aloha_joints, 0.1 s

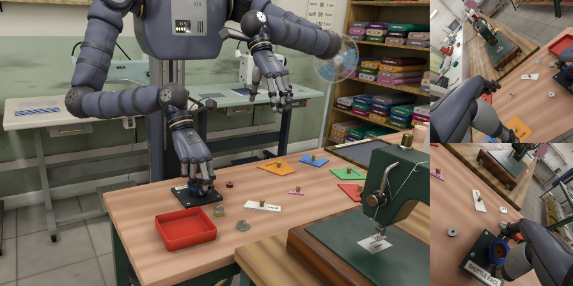R joints 18 25 -36 105 11 -73 35, 521 -136 39, 0 1 -100, 99 11 0, 52, tips 15 13 125, 24 81 126, 6 79 125, -10 40 66, -21 39 60. L joints 66 34 -76 126 37 -98 81, 466 76 213, 0 0 -100, -100 0 0, 96, tips 15 12 123, 21 -106 124, 4 -106 125, -13 -107 122, -28 -104 102. Torso joints 754. Camera 1187 -439 434, -83 43 -36, 44 90 4
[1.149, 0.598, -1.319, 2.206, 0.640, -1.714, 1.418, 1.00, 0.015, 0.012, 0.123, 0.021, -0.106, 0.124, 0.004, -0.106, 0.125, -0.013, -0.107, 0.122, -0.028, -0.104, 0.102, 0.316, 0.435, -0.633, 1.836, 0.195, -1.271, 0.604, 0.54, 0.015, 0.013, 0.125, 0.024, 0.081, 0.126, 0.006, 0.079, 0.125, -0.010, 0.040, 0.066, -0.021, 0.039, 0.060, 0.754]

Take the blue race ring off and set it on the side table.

[1.149, 0.598, -1.319, 2.206, 0.640, -1.714, 1.418, 1.00, 0.015, 0.012, 0.123, 0.021, -0.106, 0.124, 0.004, -0.106, 0.125, -0.013, -0.107, 0.122, -0.028, -0.104, 0.102, 0.316, 0.435, -0.633, 1.836, 0.195, -1.271, 0.604, 0.34, 0.015, 0.017, 0.125, 0.024, 0.069, 0.126, 0.006, 0.074, 0.125, -0.010, 0.041, 0.066, -0.021, 0.039, 0.059, 0.754]
